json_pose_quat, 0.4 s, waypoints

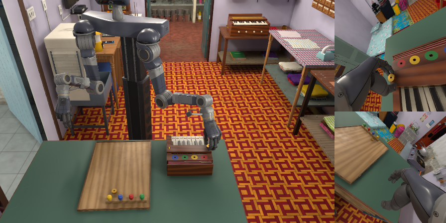R 440 -118 998, 0 0 -100, 86 50 0, 64, tips 15 7 125, 24 86 125, 6 86 125, -10 40 66, -22 39 59. L 265 636 939, 0 -2 -100, -71 -70 1, 30, tips 15 -24 124, 24 -69 125, 6 -69 126, -10 -41 65, -22 -40 58. Base. Camera 1338 856 1890, -76 -32 -56, -39 92 0
{"right": {"position": [0.440, -0.118, 0.998], "rotation": [0.000, -0.499, -0.867, 0.000], "gripper": 0.064, "thumb": [0.015, 0.007, 0.125], "index": [0.024, 0.086, 0.125], "middle": [0.006, 0.086, 0.125], "ring": [-0.010, 0.040, 0.066], "little": [-0.022, 0.039, 0.059]}, "left": {"position": [0.265, 0.636, 0.939], "rotation": [0.007, 0.923, -0.385, 0.004], "gripper": 0.030, "thumb": [0.015, -0.024, 0.124], "index": [0.024, -0.069, 0.125], "middle": [0.006, -0.069, 0.126], "ring": [-0.010, -0.041, 0.065], "little": [-0.022, -0.040, 0.058]}, "base": [0.000, 0.000, 0.000]}

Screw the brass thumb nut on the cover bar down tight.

{"right": {"thumb": [0.015, 0.008, 0.125], "ring": [-0.010, 0.040, 0.065], "little": [-0.021, 0.039, 0.059]}, "left": {"position": [0.266, 0.636, 0.939], "rotation": [0.006, 1.000, 0.014, 0.001], "gripper": 0.029, "index": [0.024, -0.068, 0.125], "ring": [-0.010, -0.040, 0.066], "little": [-0.022, -0.039, 0.059]}}
